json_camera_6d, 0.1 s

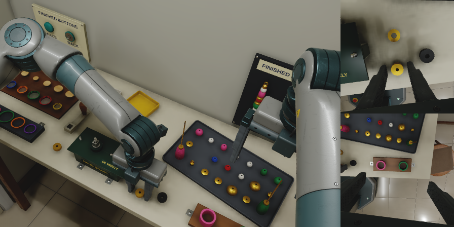R 192 118 617, -7 65 76, 83 46 -31, 128. L -85 217 868, -7 65 76, 89 39 -25, 42. Camera 822, 7 -65 -76
{"right": {"position": [0.192, 0.118, 0.617], "rotation": [0.551, -0.605, 0.575, 0.831, 0.458, -0.314], "gripper": 0.128}, "left": {"position": [-0.085, 0.217, 0.868], "rotation": [0.455, -0.653, 0.605, 0.887, 0.388, -0.249], "gripper": 0.042}}

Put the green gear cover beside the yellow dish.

{"right": {"position": [0.191, 0.118, 0.617], "rotation": [0.551, -0.605, 0.575, 0.832, 0.458, -0.315], "gripper": 0.128}, "left": {"position": [-0.082, 0.195, 0.843], "rotation": [0.455, -0.653, 0.605, 0.887, 0.388, -0.249], "gripper": 0.042}}
